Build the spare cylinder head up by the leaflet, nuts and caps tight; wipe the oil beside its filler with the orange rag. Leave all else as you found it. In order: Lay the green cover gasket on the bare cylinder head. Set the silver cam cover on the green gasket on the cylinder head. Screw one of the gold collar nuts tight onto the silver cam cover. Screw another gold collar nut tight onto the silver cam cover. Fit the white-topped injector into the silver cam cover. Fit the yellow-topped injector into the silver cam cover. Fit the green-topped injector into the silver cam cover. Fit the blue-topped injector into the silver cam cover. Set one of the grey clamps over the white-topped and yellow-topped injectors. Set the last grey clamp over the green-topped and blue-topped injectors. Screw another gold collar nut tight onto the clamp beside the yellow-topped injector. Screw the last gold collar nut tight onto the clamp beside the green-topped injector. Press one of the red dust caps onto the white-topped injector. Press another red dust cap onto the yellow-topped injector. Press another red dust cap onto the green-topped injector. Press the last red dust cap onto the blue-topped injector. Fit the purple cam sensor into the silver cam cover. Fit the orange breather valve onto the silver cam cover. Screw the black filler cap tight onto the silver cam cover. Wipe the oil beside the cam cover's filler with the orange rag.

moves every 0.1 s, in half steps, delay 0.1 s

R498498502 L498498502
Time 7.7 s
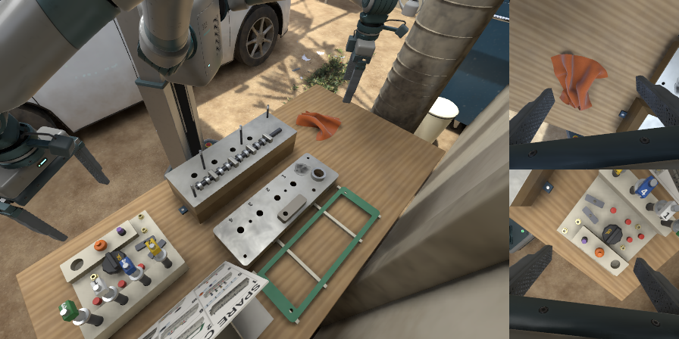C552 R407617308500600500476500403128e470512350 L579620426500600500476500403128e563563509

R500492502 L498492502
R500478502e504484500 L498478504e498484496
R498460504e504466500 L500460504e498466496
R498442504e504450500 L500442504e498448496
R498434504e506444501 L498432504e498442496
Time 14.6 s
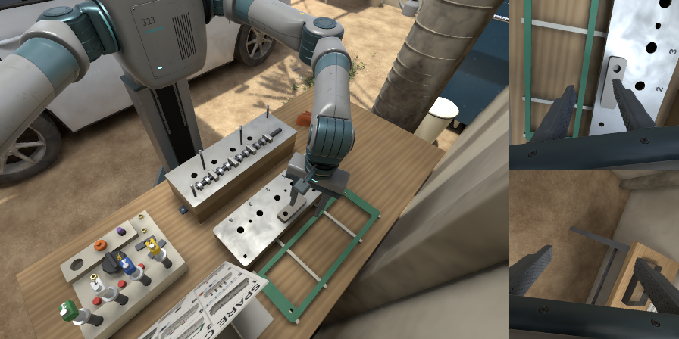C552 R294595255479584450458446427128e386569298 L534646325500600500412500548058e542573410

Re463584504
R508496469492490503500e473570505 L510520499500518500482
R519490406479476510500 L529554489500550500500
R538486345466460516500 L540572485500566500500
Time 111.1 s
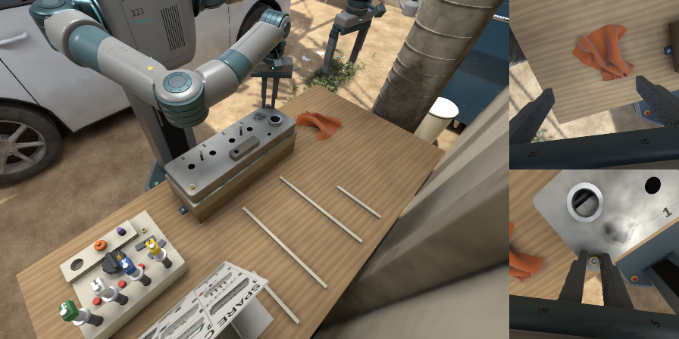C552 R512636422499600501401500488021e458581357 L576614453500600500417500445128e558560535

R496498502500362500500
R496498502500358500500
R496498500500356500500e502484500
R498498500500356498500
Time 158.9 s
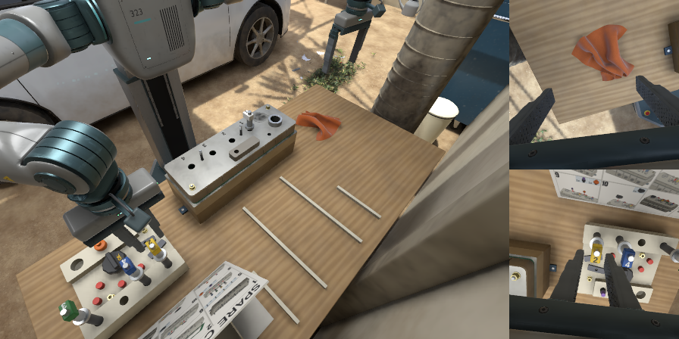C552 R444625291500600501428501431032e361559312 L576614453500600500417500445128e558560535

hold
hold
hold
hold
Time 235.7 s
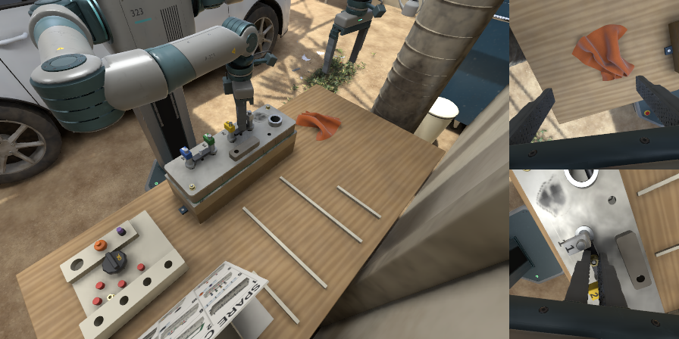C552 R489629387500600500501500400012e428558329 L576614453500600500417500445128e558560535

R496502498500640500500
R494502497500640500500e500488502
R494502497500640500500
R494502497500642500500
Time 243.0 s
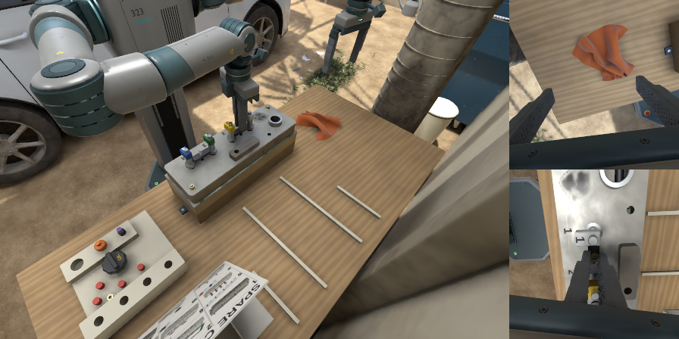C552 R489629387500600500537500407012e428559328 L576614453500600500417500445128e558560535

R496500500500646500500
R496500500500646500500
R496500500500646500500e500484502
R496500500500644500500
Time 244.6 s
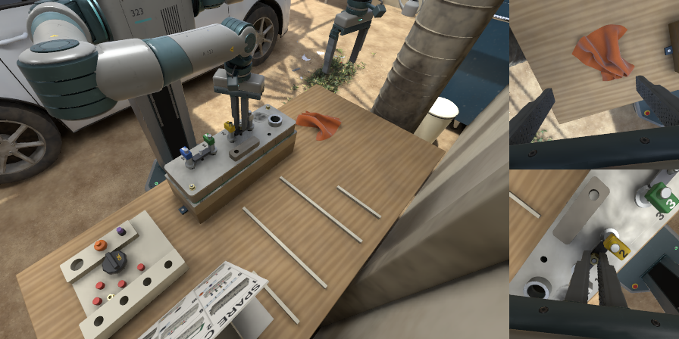C552 R488629387500600500403500526022e427553329 L576614453500600500417500445128e558560535

R498498500500496500500
R498496500500462500500
R498496500500420500500
R498498500500382500500
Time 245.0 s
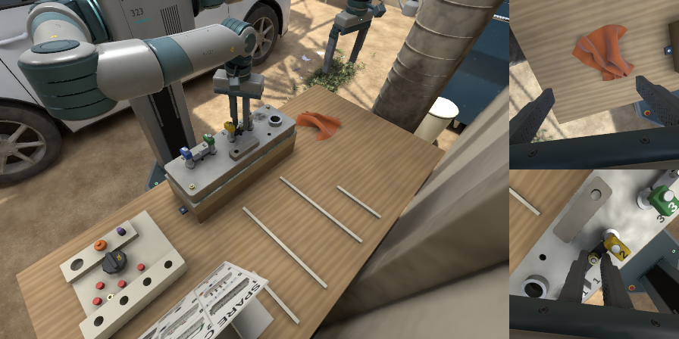C552 R489629387500600500400500509021e428553329 L576614453500600500417500445128e558560535

R496500500500364500500e498516496
R498498500500358500500
R498498500502358500500
R498498502500358500500
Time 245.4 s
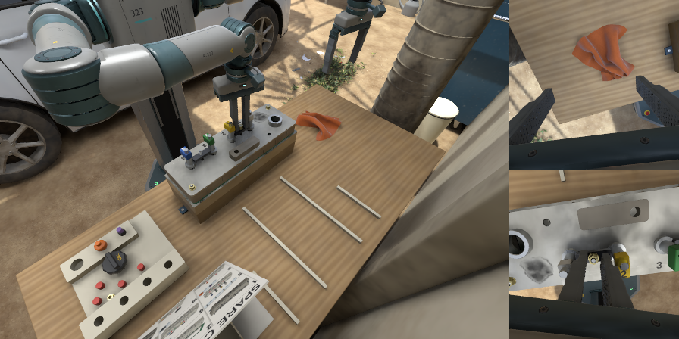C552 R489629387500600500422500437021e428556329 L576614453500600500417500445128e558560535

R496500500500358500500e500514498
R496498500500356500500
R498498500500356500500
R498498502500356500500
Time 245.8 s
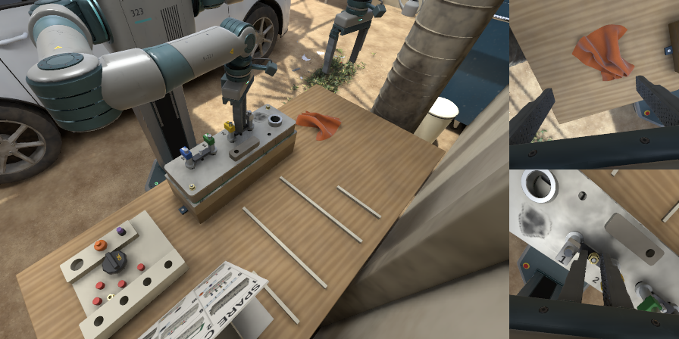C552 R488629387500600500491500400021e428558328 L576614453500600500417500445128e558560535

R498498502500356500500e500512498
R496498500500356500500
R496498500500356500500
R498498500500356500500
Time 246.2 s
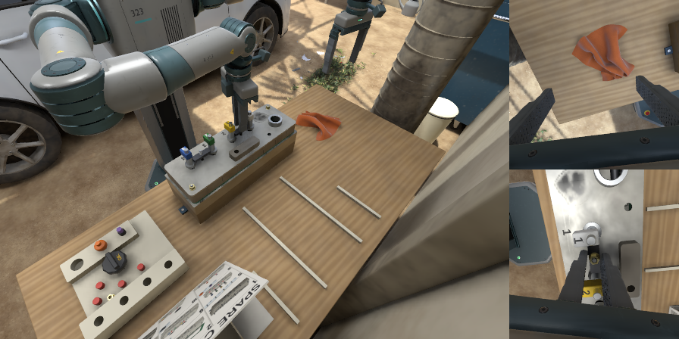C552 R488629387500600500566500425021e428560328 L576614453500600500417500445128e558560535

R498498500500356500500e502508500
R498498500500356500500
R498500500500358500500
R498500502500358500500
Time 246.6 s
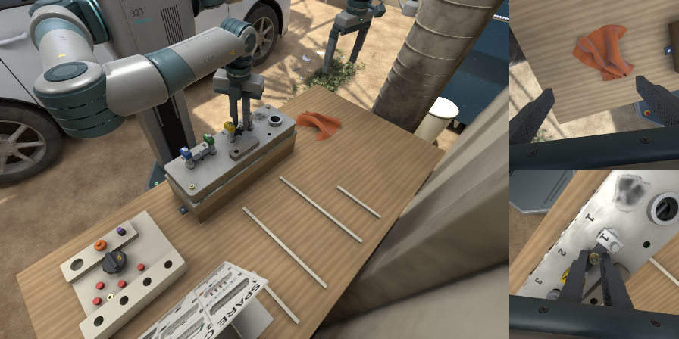C552 R489629387500600500600500495021e428561328 L576614453500600500417500445128e558560535

R498500500500358500500
R496498500500356498500e500508500
R496498500502356500500
R496498502500356500500
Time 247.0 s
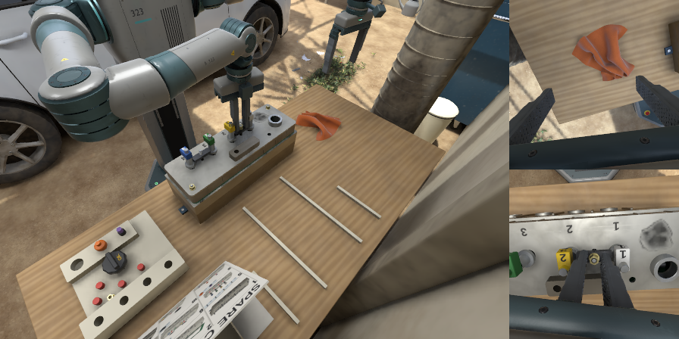C552 R489629387500600500573500568021e428563328 L576614453500600500417500445128e558560535

R498498502500356500500
R498498502500356500500e502508500
R498498500500360500500
R496498500500392500500
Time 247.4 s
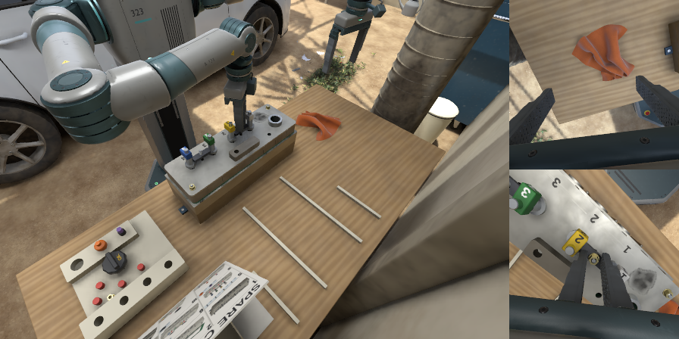C552 R489629387500600500501500600021e428564328 L576614453500600500417500445128e558560535

hold
hold
R498498500502492500479
hold
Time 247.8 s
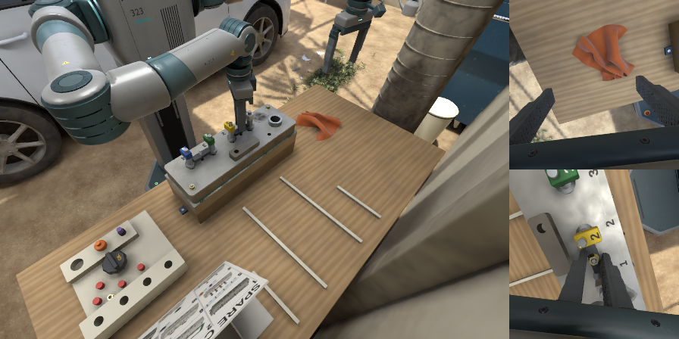C552 R488629387500600500474500597015e428565328 L576614453500600500417500445128e558560535

hold
hold
R498498500500504498500
R498498500500536498500
R498498500500580500500
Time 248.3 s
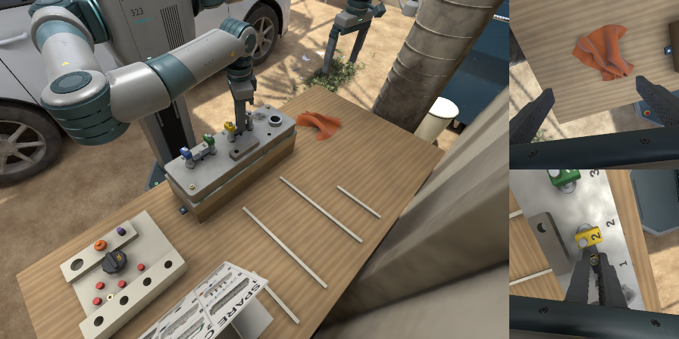C552 R488629387500600500475500597012e428565328 L576614453500600500417500445128e558560535

R498498500500618500500e502490502
R498498500498636500500
R498498500498640500500
R498498500498642500500
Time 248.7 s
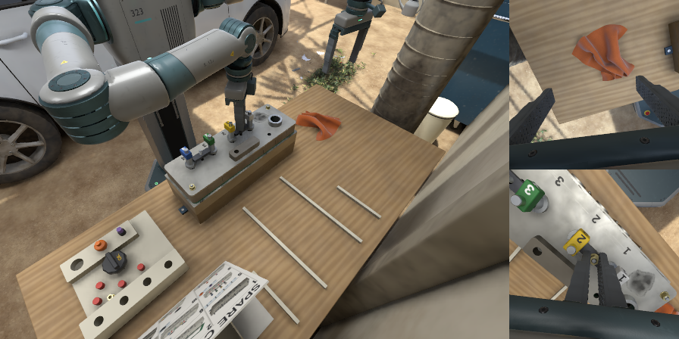C552 R488629387500600500536500593012e428563328 L576614453500600500417500445128e558560535

R498498500498642500500
R498498500498644500500
R498498500498644500500e504492502
R496498500500644500500
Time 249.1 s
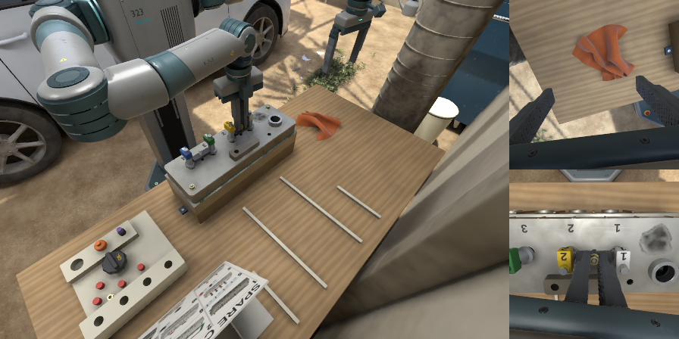C552 R489629388500600500592500540012e428563328 L576614453500600500417500445128e558560535

R496498500500642500500e502488502
R496498500500642500500
R496498500500642500500
R496498500500644500500
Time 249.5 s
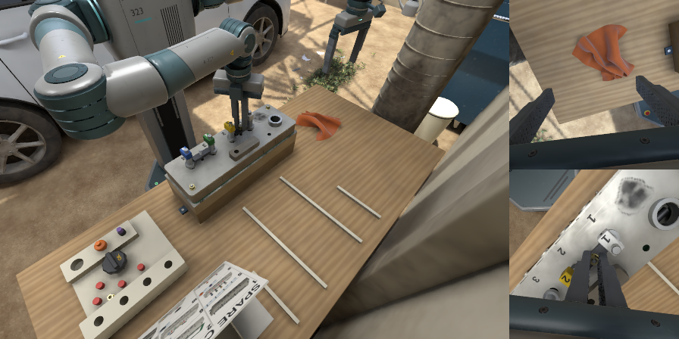C552 R489630388501600500592500462012e428561328 L576614453500600500417500445128e558560535

R496498500500644500500e502488502
R496498500500644502500
R496498500500642502500
R496498500500642500500
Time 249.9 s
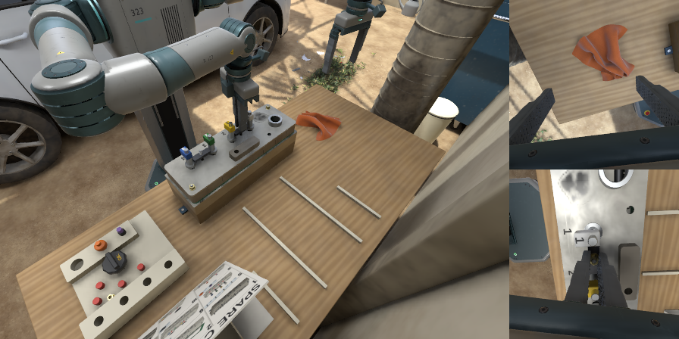C552 R489630387501600500536500407012e428559328 L576614453500600500417500445128e558560535

R494498499500644500500e500486502
R494498499500644500500
R494498499500644500500
R494498501500642500500
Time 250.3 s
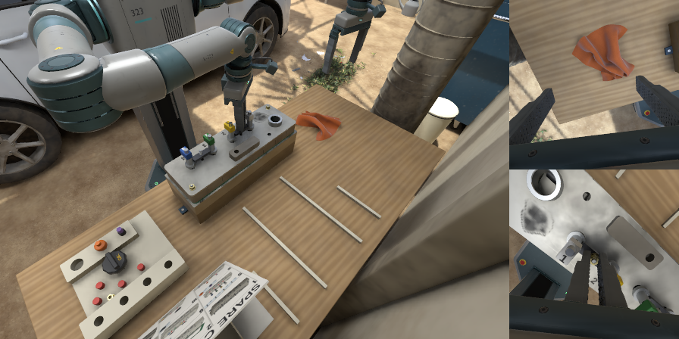C552 R489630387501600500458500409012e427557328 L576614453500600500417500445128e558560535

R496498502500642500500
R496498502500644500500e502488502
R496498502500644500500
R496498502500640500500
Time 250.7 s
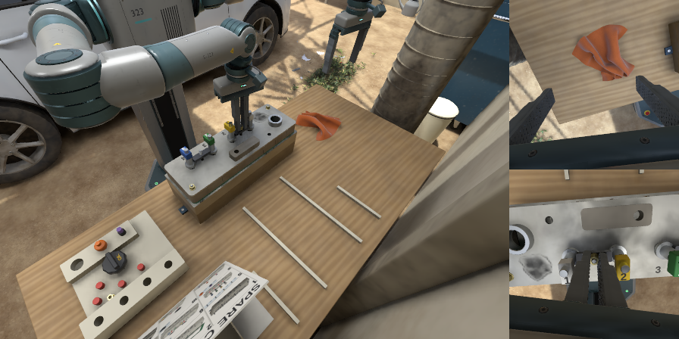C552 R489630387500600500406500467012e428555329 L576614453500600500417500445128e558560535

R496498502500606500500
R496498502500564500500
hold
hold
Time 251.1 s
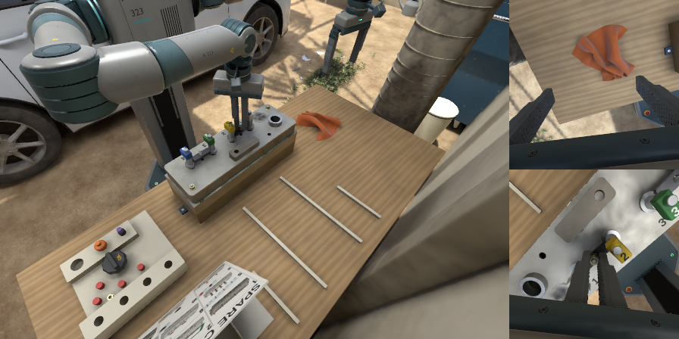C552 R489630387500600500402500522012e428554329 L576614453500600500417500445128e558560535

hold
hold
R496498502500498500510
R496498502500498500509
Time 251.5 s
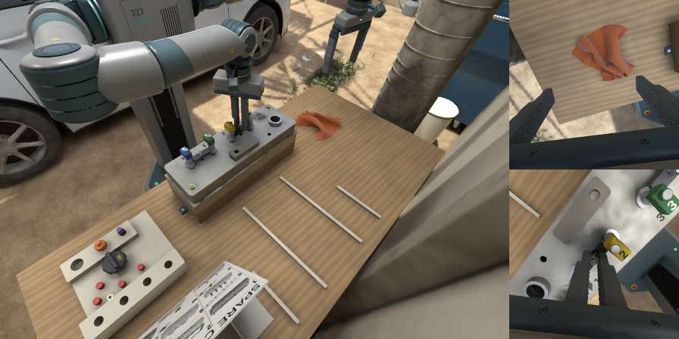C552 R489630387500600500403500524012e428554329 L576614453500600500417500445128e558560535

hold
hold
R498500500500484500500
R498500500500442500500e502506500
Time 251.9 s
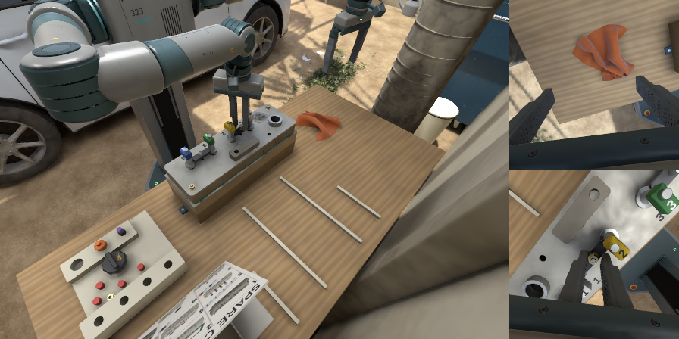C552 R488630387500600500403500523021e428554329 L576614453500600500417500445128e558560535

R498498500500400500500
R498498500500372500500
R498498500502362500500e500514498
R498498500502358500500
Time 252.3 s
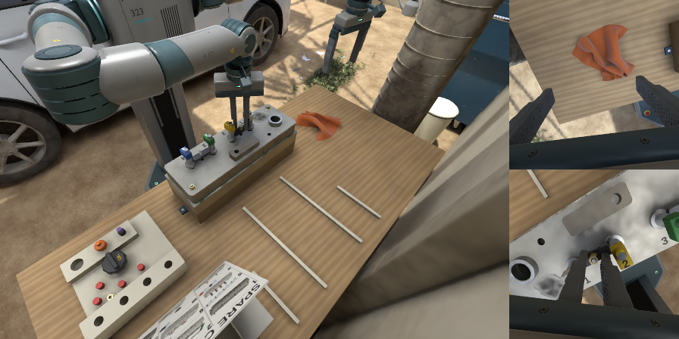C552 R488630387500600500404500471021e428555329 L576614453500600500417500445128e558560535

R498498500500356500500
R496498502500356500500
R496498502500356500500e500512498
R496498502500356500500
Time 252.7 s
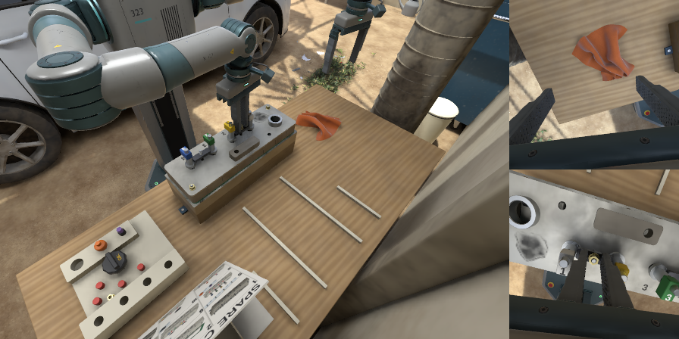C552 R488630387500600500454500411021e428558328 L576614453500600500417500445128e558560535

R498498500500356500500
R498498500500356500500
R498498500500356500500e500512498
R496500500500358500500
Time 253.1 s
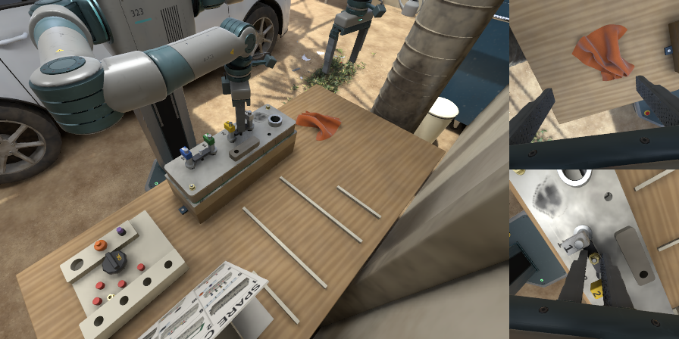C552 R489630387500600500533500405021e428560328 L576614453500600500417500445128e558560535

R498498500500358500500
R498498502500356500500
R498498500500356500500e502510500
R496498500500356500500
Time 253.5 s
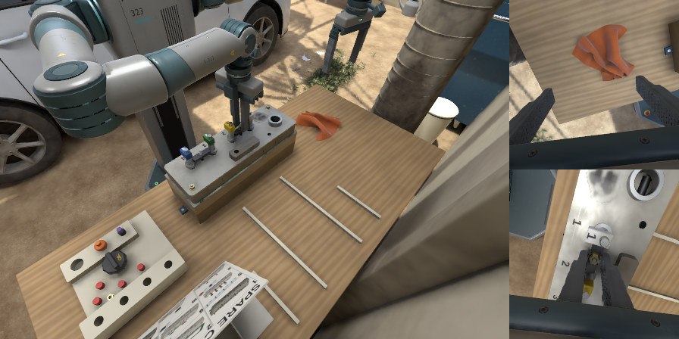C552 R489630387500600500591500458021e428561328 L576614453500600500417500445128e558560535

R496500500500356500500
R496498500500356500500
R498498502500356500500e502508500
R498498502502358500500
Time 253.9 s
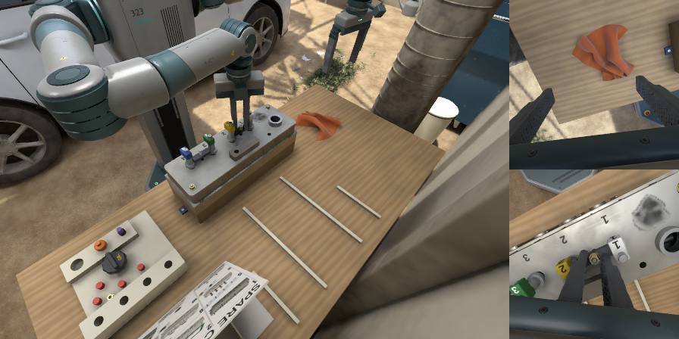C552 R488630387500600500593500536021e428563328 L576614453500600500417500445128e558560535

R498498502502358500500
R498498500502356500500
R496498500500356498500e500508500
R496498500500356498500
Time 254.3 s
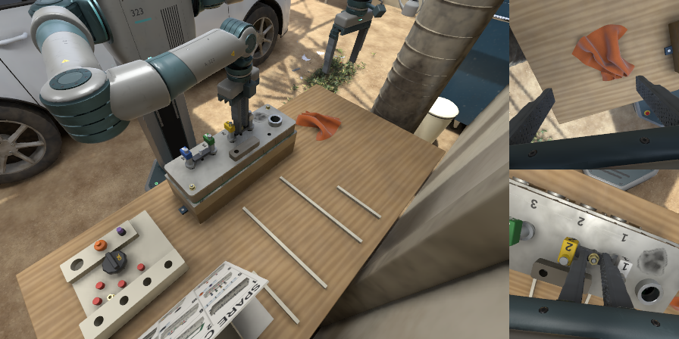C552 R489630387500600500539500592021e428564328 L576614453500600500417500445128e558560535

R496500500500374498500
R498500500500414500500
hold
hold
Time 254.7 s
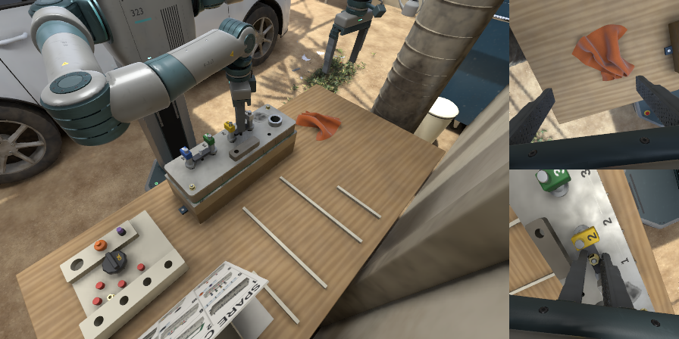C552 R488630387500600500475500597021e428565328 L576614453500600500417500445128e558560535

R498498502500496500479
hold
hold
hold
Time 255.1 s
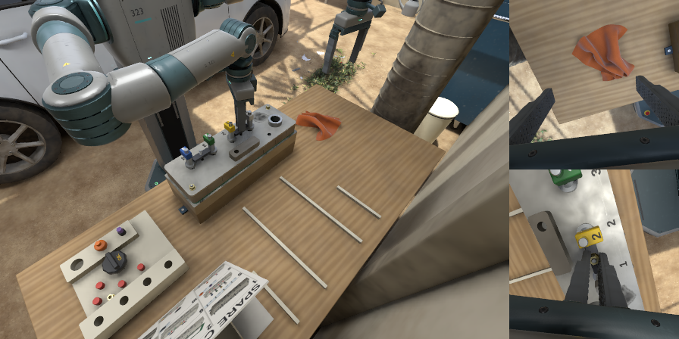C552 R489630387500600500472500596012e428565328 L576614453500600500417500445128e558560535

R496498500500518500500
R496498500500558500500
R496498500500600500500e502492502
R496498500500628500500
R496498500500640500500
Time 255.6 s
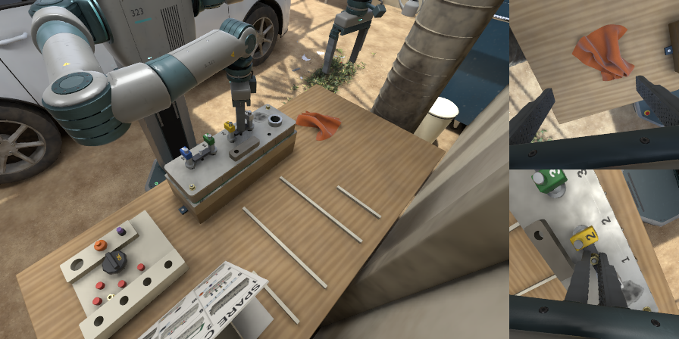C552 R489630387500600500505500600012e428564328 L576614453500600500417500445128e558560535

R496498500500642500500
R496498500500642500500
R496498500500642500500e502490502
R496498500498644500500
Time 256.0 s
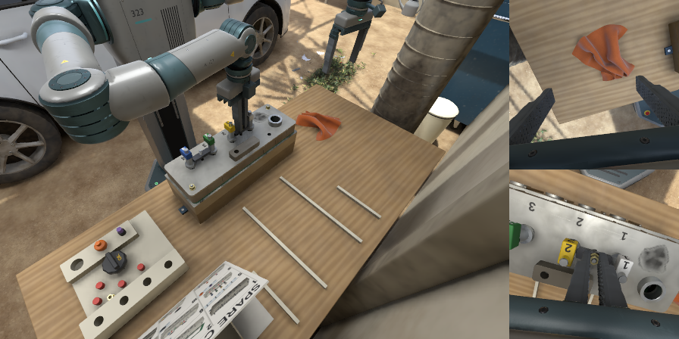C552 R489630387500600500575500566012e428563328 L576614453500600500417500445128e558560535

R496498500498644500500
R496498500498644500500
R496498500500644500500
R496498500500644500500e502490502
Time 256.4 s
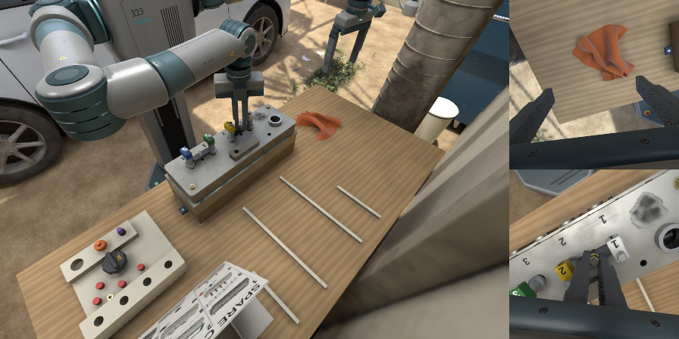C552 R489630387500600500600500492012e428562328 L576614453500600500417500445128e558560535

R496498500500644500500
R496498500500644500500
R496498500500642500500
R496498500500642500500e502488502
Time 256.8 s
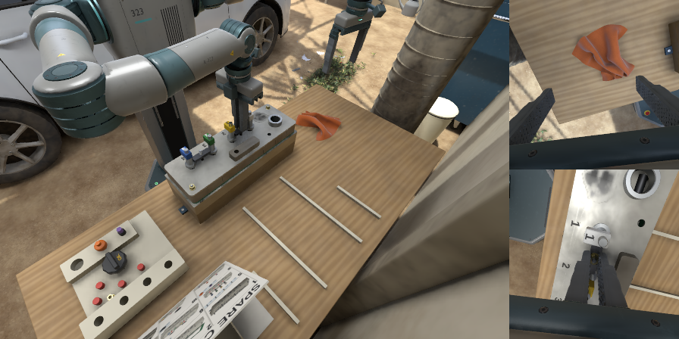C552 R489630387501600500563500422012e427560328 L576614453500600500417500445128e558560535

R496498500500642500500
R496498500500644500500
R496498500500644500500
R496498500500644500500
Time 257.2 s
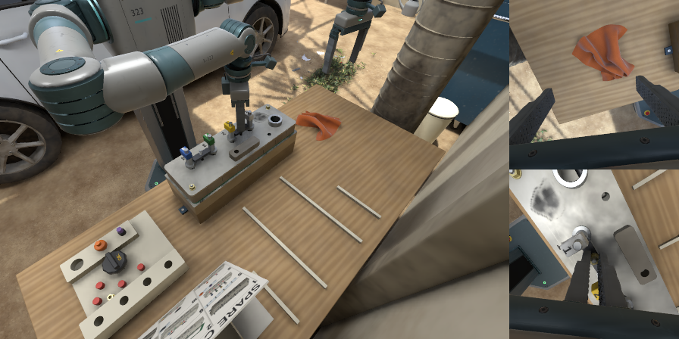C552 R489630387501600500488500401012e427558328 L576614453500600500417500445128e558560535

R496498500500644500500e504486504
R496498500500644500500
R496498500500644500500
R496498500500644500500
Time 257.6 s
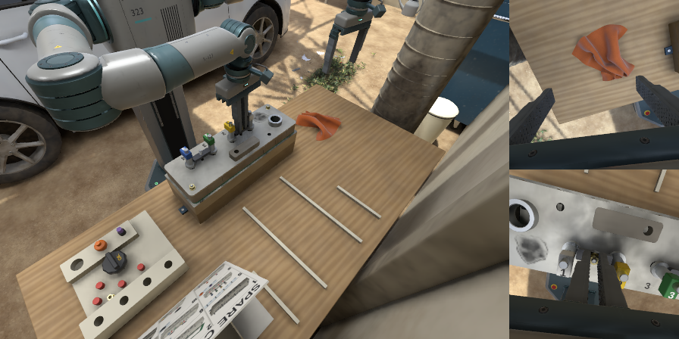C552 R489630387501600500420500440012e427556328 L576614453500600500417500445128e558560535

R496498500500644500500e504488504
R496498500500626500500
R496498500500586500500
hold
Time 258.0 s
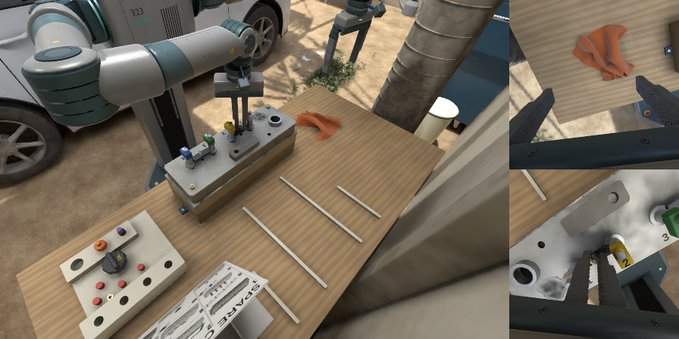C552 R489630387500600500401500512012e427554329 L576614453500600500417500445128e558560535

hold
hold
hold
R496498500500500500510
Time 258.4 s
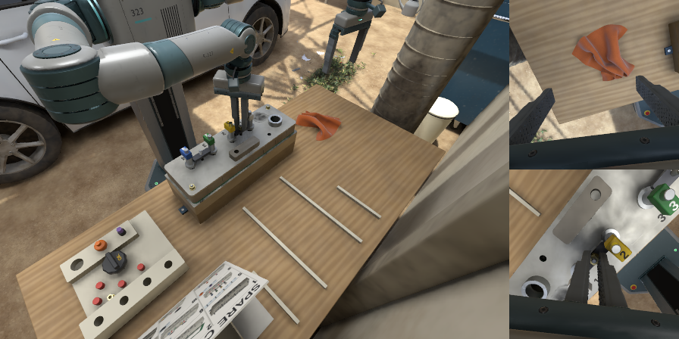C552 R489630387500600500403500523012e427554329 L576614453500600500417500445128e558560535

R496498500500500500509
hold
hold
R498498502500496500500
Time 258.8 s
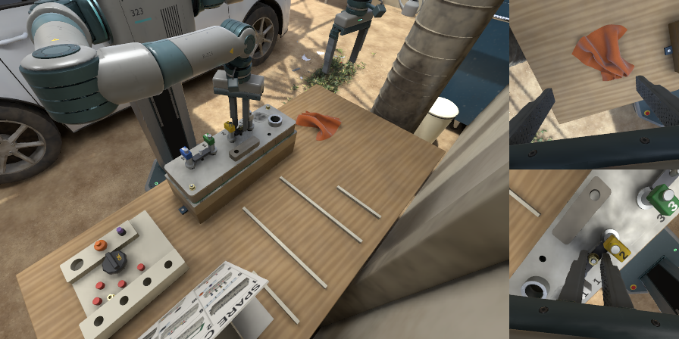C552 R488630387500600500403500523021e427554329 L576614453500600500417500445128e558560535

R498498502500464500500
R498498502500420500500
R498498500500384500500e500510498
R498498500500364500500
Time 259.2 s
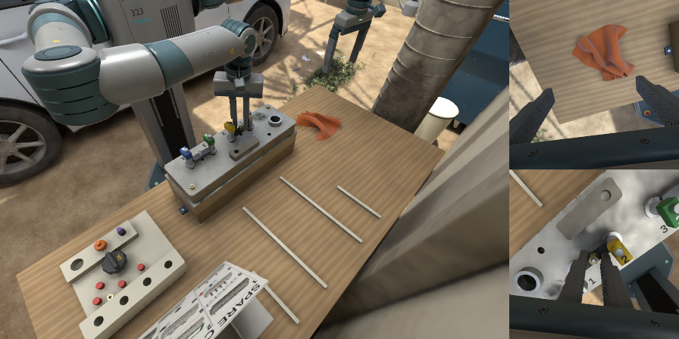C552 R488630387500600500401500490021e428555329 L576614453500600500417500445128e558560535

R498498500500358500500
R496498502500356500500
R496498502500356500500
R496498500500358500500e502512500
